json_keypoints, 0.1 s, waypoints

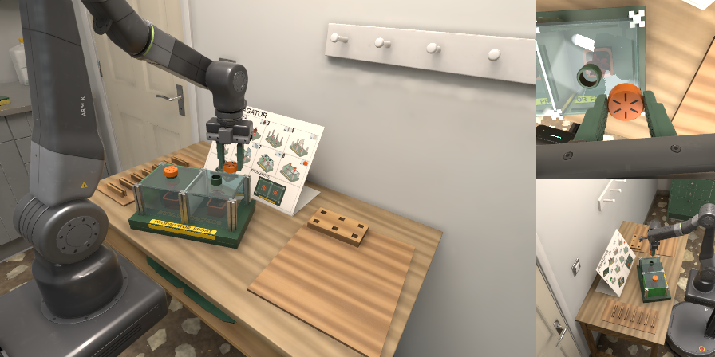R 459 -55 214, 0 -1 -100, 44 -90 1, 39. Base. Camera -89 -568 600, 71 50 -50, 60 -80 4
{"arm": {"points": [459.0, -54.3, 333.8, 446.5, -28.9, 213.6, 472.1, -81.8, 214.1]}, "base": [0.0, 0.0, 0.000]}

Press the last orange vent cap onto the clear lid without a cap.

{"arm": {"points": [451.8, -8.3, 330.5, 447.2, 0.9, 210.5, 456.4, -17.3, 210.5]}, "base": [-0.1, -0.1, 0.000]}
